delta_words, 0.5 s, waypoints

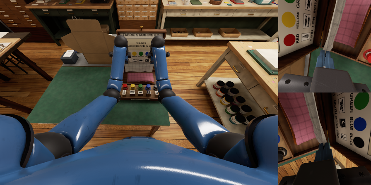R 105 510 612, -1 93 37, 1 -37 93, 3. L -107 508 613, 0 93 37, 1 37 -93, 2. Base. Head 0 58. Camera 1498, 0 85 53, 100 0 0

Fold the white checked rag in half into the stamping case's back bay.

R left 3 up 1 tipaway 0 close 2 L left 3 down 1 near 1 tipaway 0 close 2 B500497500 E501500
